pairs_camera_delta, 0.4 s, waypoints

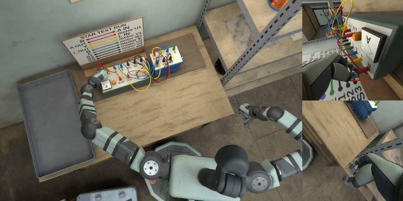R 504 84 1313, 13 52 85, -40 -75 52, 17, tips 13 18 104, 13 60 105, 5 36 63, -8 34 56. L -293 -171 1396, -29 -51 81, -91 41 -7, 0, tips 9 -31 105, 14 -44 106, 6 -38 53, -8 -36 46. Base. Camera 2268, 0 -24 -97

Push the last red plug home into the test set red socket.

R: position x=-1 y=-1 z=+0 rotation rx=-0.1 ry=+0.2 rz=+0.0 grip=+1 thumb thumb_x=+0 thumb_y=+0 thumb_z=+0 index index_x=+0 index_y=+0 index_z=+0 middle middle_x=+1 middle_y=+0 middle_z=+0 ring ring_x=+0 ring_y=+0 ring_z=+0 | L: position x=-6 y=+5 z=+11 rotation rx=-1.4 ry=-0.2 rz=-0.3 grip=+1 thumb thumb_x=+4 thumb_y=-18 thumb_z=-7 index index_x=+3 index_y=+17 index_z=-7 middle middle_x=+0 middle_y=+0 middle_z=+0 ring ring_x=+0 ring_y=+0 ring_z=+0 | base forward=+0 left=+0 turn_left=+0.0
